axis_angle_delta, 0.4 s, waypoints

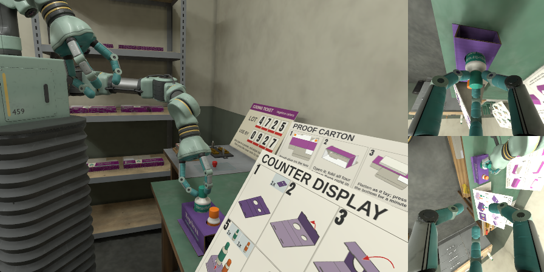R 505 -92 391, 51 14 -85, 85 7 52, 54, tips 0 -35 146, 30 17 146, -30 17 147. L 677 87 109, 40 -24 -89, 9 97 -22, 25, tips 0 21 147, 18 -10 146, -18 -10 146. Base. Camera 956 -517 413, -41 88 -22, 90 43 3

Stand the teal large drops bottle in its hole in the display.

right position: 0.0 0.0 0.0; rotation: -0.97 -0.23 0.02 0.1; gripper: 5.4; thumb: 0.0 0.0 0.0; index: 0.0 0.0 0.0; middle: 0.0 0.0 0.0
left position: 0.0 0.0 -0.2; rotation: 0.22 0.97 -0.04 0.2; gripper: 6.0; thumb: 0.0 1.9 0.0; index: 1.7 -1.0 0.0; middle: -1.7 -1.0 0.0
base: 0.0 0.0 0.0
